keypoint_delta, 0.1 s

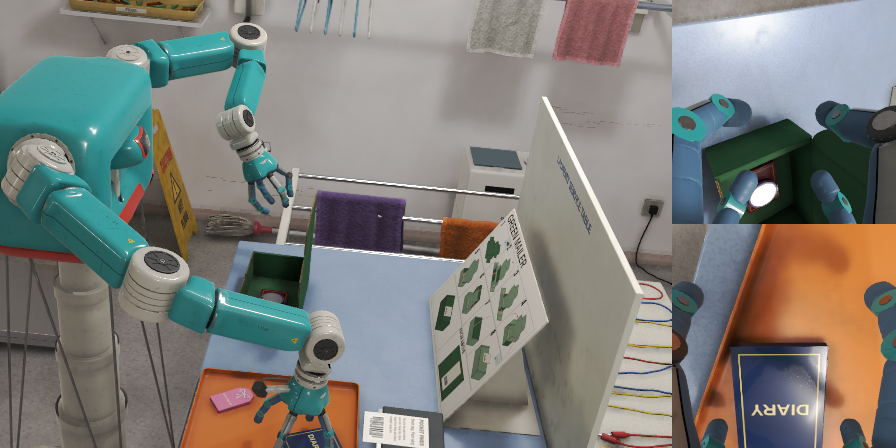R 15 1047 1088, -17 98 -7, 41 13 90, 126, tips 0 -70 123, 70 0 123, 0 70 123, -70 0 123. L -58 923 1729, 50 86 -7, 72 -37 59, 58, tips 0 36 123, 36 0 123, 0 -36 123, -36 0 123. Base. Camera 1087, 4 49 87, 100 -9 0

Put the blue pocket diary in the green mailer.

R498512501t500500500i500500500m500500500r500500500 L500500500503498503497502498t500500500i500500500m500500500r500500500
